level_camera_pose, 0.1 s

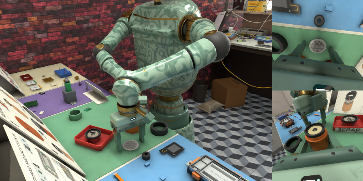R -28 447 687, -3 27 -96, -100 1 4, 63. L -33 464 586, 0 100 0, -85 0 -52, 76. Base. Camera 478, -1 42 91, 100 3 0
R493612422497527404400501504063 L492616396500600500415500448076 B500500500

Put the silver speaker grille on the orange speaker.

R493612422497527404400501504053 L492616396500600500415500448038
